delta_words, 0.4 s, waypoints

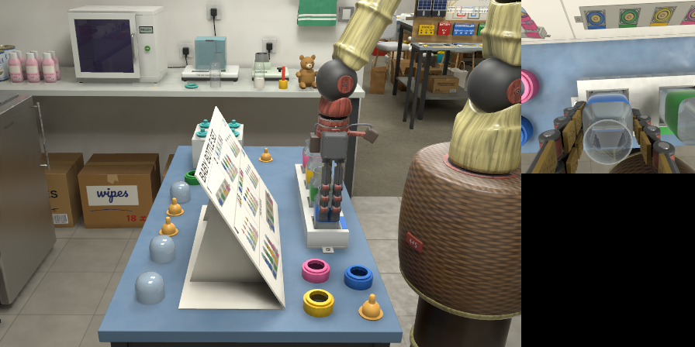R 152 491 997, 0 100 0, 0 0 100, 53. Base. Camera 578, 0 39 92, 100 -1 0

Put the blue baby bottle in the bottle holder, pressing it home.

R right 1 down 11 away 1 close 13
